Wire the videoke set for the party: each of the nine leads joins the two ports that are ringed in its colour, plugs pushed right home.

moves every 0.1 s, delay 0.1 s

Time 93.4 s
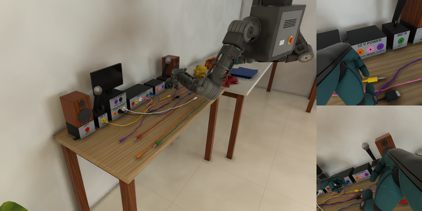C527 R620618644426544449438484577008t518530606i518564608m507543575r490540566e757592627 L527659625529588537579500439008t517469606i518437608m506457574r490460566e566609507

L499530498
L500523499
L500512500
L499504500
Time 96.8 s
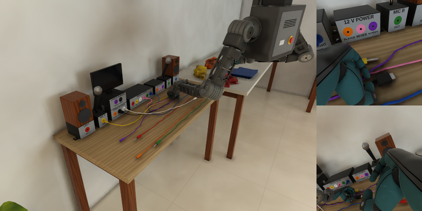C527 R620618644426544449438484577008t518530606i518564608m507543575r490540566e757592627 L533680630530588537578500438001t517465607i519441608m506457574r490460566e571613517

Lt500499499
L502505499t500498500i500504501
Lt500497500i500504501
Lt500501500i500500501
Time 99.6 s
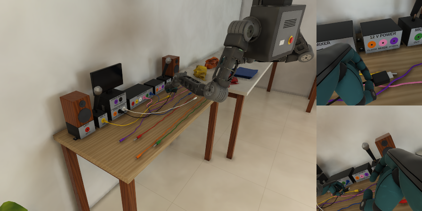C527 R620618644426544449438484577008t518530606i518564608m507543575r490540566e757592628 L521661617518589542592500461000t518463607i519447608m507455566r490458559e579614506

L460486456498473501500t501495497i501505497m500500499r500500499
L460486456498473502500t501494497i501506497m500500498r500500498
L460486457498474502500t501493496i501506496m500500497
L460485457498474501500i501507496r500499498
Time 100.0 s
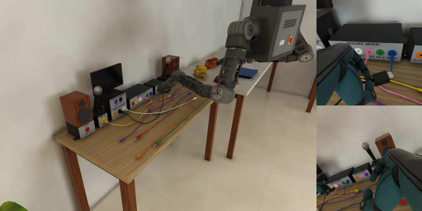C527 R620618644426544449438484577008t518530606i518564608m507543575r490540566e757592627 L503655598499590544600501499000t518463607i519447609m507455565r490458558e586615505

L459485457498473501500e503503510
L460486457499473501500e498503512
L460486458498473502500e494503515
L460486458498473501500e489502518
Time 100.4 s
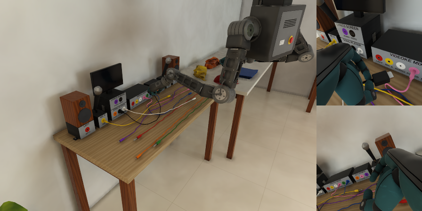C527 R620618644426544449438484577008t518530606i518564608m507543575r490540566e757592627 L486649579482591538593502537000t518463607i519447609m507455563r490457556e585617509

L459484458498473501500e484500519
L459485459498474501500e480498520
L462487462498475501500e478496519
L466489467498478501500e476495517
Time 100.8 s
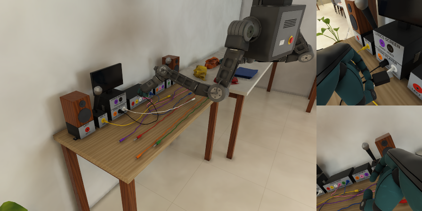C527 R620618644426544449438484577008t518530606i518564608m507543575r490540566e757592627 L468643560468591526571505570000t518463607i519447609m507455563r490457556e577616517

L470494476499482501500e478494516
L474502486499487501500i501506496m500499499
L477511497499492501500t500496498i500504498
L480518506m500500501r500501501
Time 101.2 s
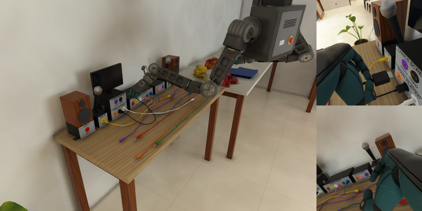C527 R620618644426544449438484577008t518530606i518564608m507543575r490540566e757592627 L456642550462591517553506585000t518463607i520447609m507455563r490457556e568613524

L484519509m500501503r500501502
L488516508t501495498i501504497
L493509505t501496498m500500501
Li501504498m500500501
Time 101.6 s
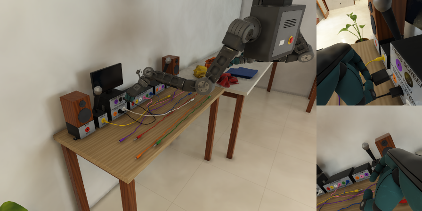C527 R620618644426544449438484577008t518530606i518564608m507543575r490540566e757592627 L449649554462591516552507585000t517463607i519447608m507456565r490458558e564611528

Lr500500501
hold
L500501501499501499500m500500501
L497503506496502496500
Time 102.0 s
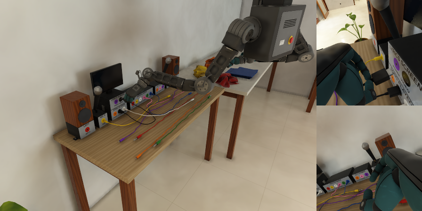C527 R620618644426544449438484577008t518530606i518564608m507543575r490540566e757592627 L449649554461591516552507585000t518463607i519447609m507456566r490458559e564611528

L493505510493503492500
L491505512492504491500
L492505510492503492500
L497504506495502495500
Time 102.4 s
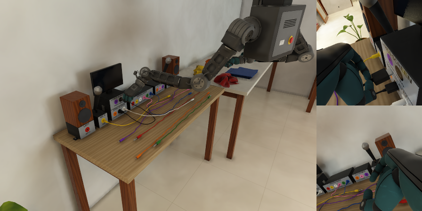C527 R620618644426544449438484577008t518530606i518564608m507543575r490540566e757592627 L447651557472596508556509582000t518463607i519447609m507456567r490458559e556606534

L499501502498501498500
hold
hold
L498500501
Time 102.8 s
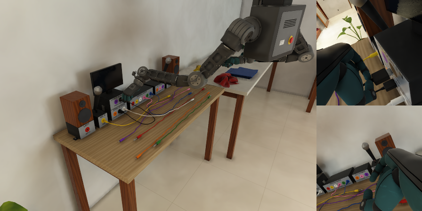C527 R620618644426544449438484577008t518530606i518564608m507543575r490540566e757592627 L446652558475597505558510581000t518463607i519447609m507456567r490458559e555605535

L496500501
L495500502
L495499503
L496499503
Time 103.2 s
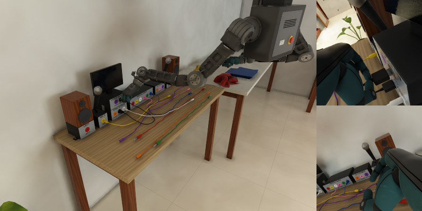C527 R620618644426544449438484577008t518530606i518564608m507543575r490540566e757592628 L445652559476597505558510581000t518463607i519447609m507456567r490458559e554604536

hold
Lt501495498i501505497m500500499
Li501506496m500500498r500500499
Lt501494497m500500497r500500498
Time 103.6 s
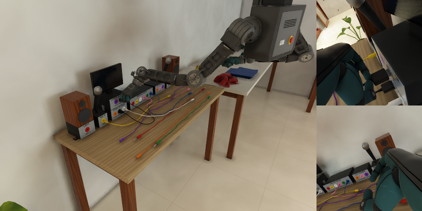C527 R620618644426544449438484577008t518530606i518564608m507543575r490540566e757592628 L444652559476597505558510581000t517463607i519447609m507456566r490458559e553604537

Lt501492496i501508495
L498498503500496500500t501491496r500499498
L498497504501492501500m500499499
L497497505501490501500i502509494
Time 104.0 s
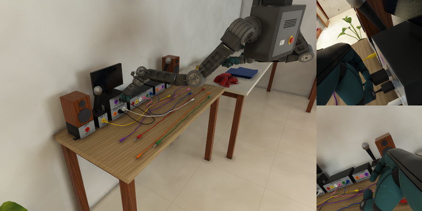C527 R620618644426544449438484577008t518530606i518564608m507543575r490540566e757592627 L444652559475597504554510583000t516463607i519447609m507456564r490457556e552603539

L496497505501489501500
L495496505501489501500
L496496505501490501500
L496496505500494501500
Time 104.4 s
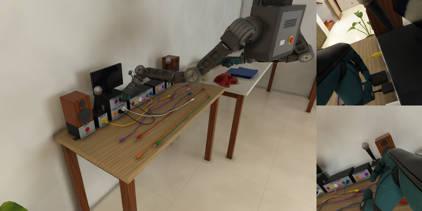C527 R620618644426544449438485577008t518530606i518564608m507543575r490540566e757592627 L444652560474597502541510591000t515462607i519446609m507455563r490457556e549599544

hold
hold
hold
L490496509
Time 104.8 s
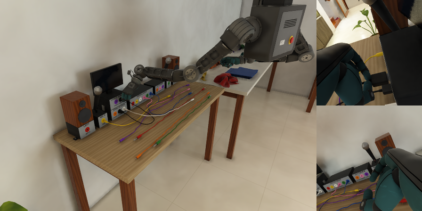C527 R620618644426544449438485577008t518530606i518564608m507543575r490540566e757592627 L444652560474596500538510592000t515462607i519446609m507455563r490457556e549599545

L486494513
L487493511
L490493509
L494497503
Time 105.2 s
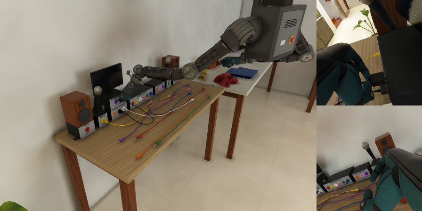C527 R621619643426544449438485577008t518530606i518564608m507543575r490540566e757592628 L443652561474597499537510592000t514462606i519446609m507455563r490457556e547596547

L499500498
L500501497
hold
hold
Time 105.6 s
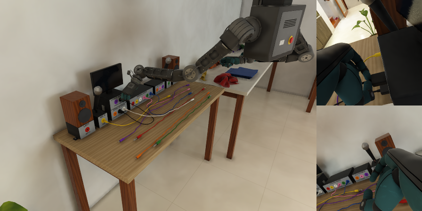C527 R620618644426544449438484577008t518530606i518564608m507543575r490540566e758592627 L443652560473596501538510592000t515462607i519446609m507455563r490457556e549599545

hold
L498500500
L498499501
L497498502
L496497503
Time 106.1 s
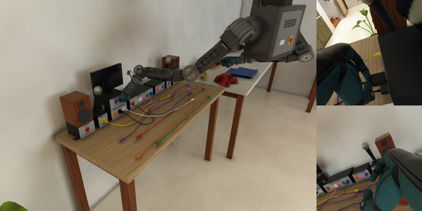C527 R620618644426544449438484577008t518530606i518564608m507543575r490540566e757592628 L443652560473596501538510592000t515462607i519446609m507455563r490457556e548598545

L495497504
L495496504
L495496504
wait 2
L492495507t504490494i502511493
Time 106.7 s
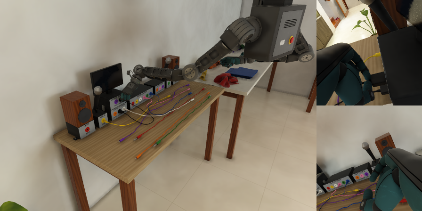C527 R620618644426544449438485577008t518530606i518564608m507543575r490540566e757592628 L443652560474596500538510592000t515462607i519446609m507455563r490457556e548597546

L490494510
L487492513
L484489515
L484489515
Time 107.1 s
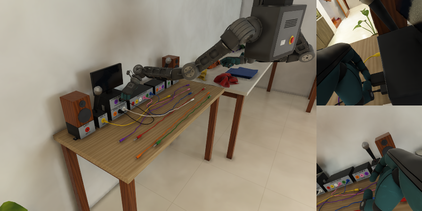C527 R621619643426544449438485577008t518530606i518564608m507543575r490540566e757592628 L443652561475597499537511592000t514462606i519445609m507455563r490457556e546595548

hold
L483489514
L482489513
L483489515
L484489516
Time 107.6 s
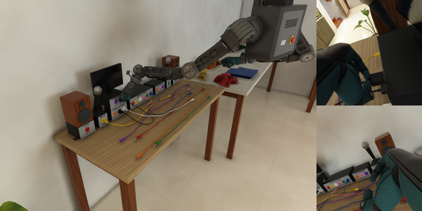C527 R621619643426545449438485577008t518530606i518564608m507543575r490540566e757592628 L443652561475597499537511592000t514461606i519445609m507455563r490457556e546595548

hold
L484490514
L490495507
L495499500
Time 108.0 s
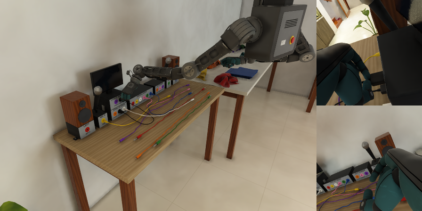C527 R621619643426544449438485577008t518530606i518564608m507543575r490540566e757592627 L443652561475597499537511592000t514461606i518445609m507455563r490457556e547596547

L497500499
L497500500
hold
hold
